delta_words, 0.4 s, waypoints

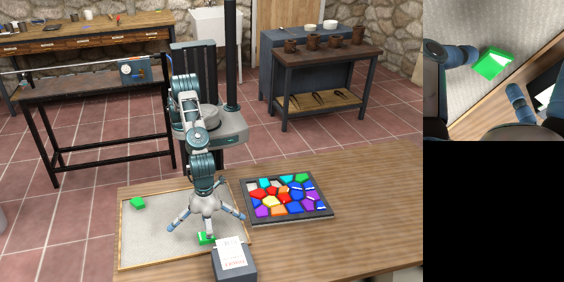R -59 854 774, 0 100 0, 16 0 -99, 57, tips 0 -38 157, 124 0 138, 0 38 157, -124 0 138. Base. Camera 1729, -3 55 83, 100 5 0

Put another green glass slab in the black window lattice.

R left 7 down 16 near 4 tipaway 0 close 1i500500500m500500500r500500500 B500500501
